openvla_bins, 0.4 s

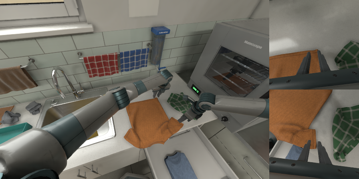R 325 207 724, -13 57 81, 77 -46 45, 27. L 181 53 879, -6 52 85, 97 -16 16, 27. Base. Head 8 45. Camera 1628, 0 -70 -71

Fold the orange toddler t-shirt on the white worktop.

128 128 128 128 128 129 54 128 128 128 128 128 128 54 128 128 128 128 128
